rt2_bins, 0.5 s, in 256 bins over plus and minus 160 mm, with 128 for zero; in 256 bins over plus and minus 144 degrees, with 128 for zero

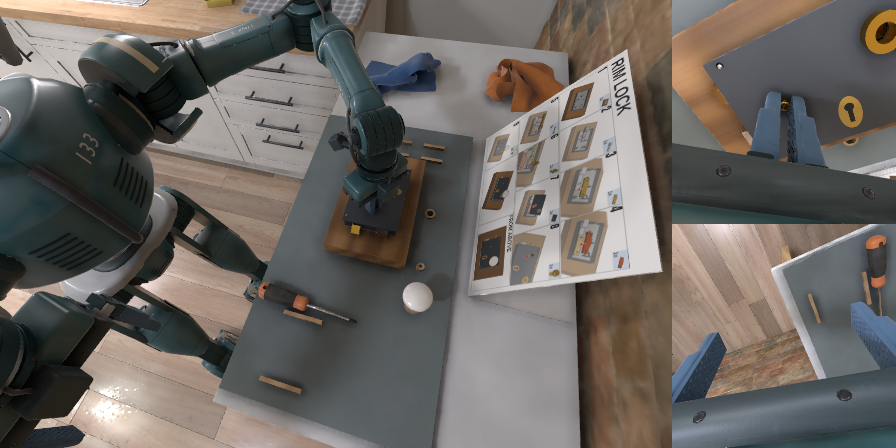R 329 -145 296, 0 1 -100, 0 100 1, 110. L 456 279 90, -1 1 -100, 45 89 0, 8. Base. Camera 577 -42 656, -27 39 -88, 89 44 -7

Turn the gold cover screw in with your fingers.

0 128 128 128 128 128 128 0 128 128 128 128 128 125 222 128 128 128
